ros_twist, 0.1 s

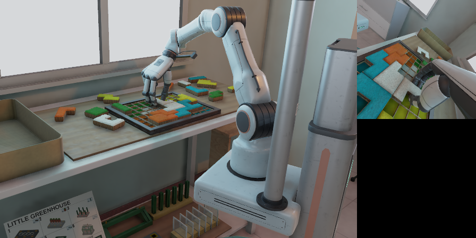R 588 -203 44, 1 0 -100, 21 98 0, 30, tips 22 40 176, 33 93 177, 9 91 178, -14 61 79, -31 59 73. Base. Camera -276 1069 570, 47 -80 -37, -85 -52 4

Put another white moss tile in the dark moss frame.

twist: {linear: {x: 0.000, y: 0.000, z: 0.000}, angular: {x: 0.00, y: 0.00, z: 0.00}}
gripper: {position: 0.032}
thumb: {thumb_x: -0.003, thumb_y: -0.013, thumb_z: 0.002}
index: {index_x: 0.002, index_y: 0.015, index_z: 0.003}
middle: {middle_x: 0.001, middle_y: 0.017, middle_z: 0.002}
ring: {ring_x: 0.000, ring_y: 0.000, ring_z: 0.000}
little: {little_x: 0.000, little_y: 0.000, little_z: 0.000}
cmd_vel: {linear: {x: 0.000, y: 0.000}, angular: {z: 0.00}}
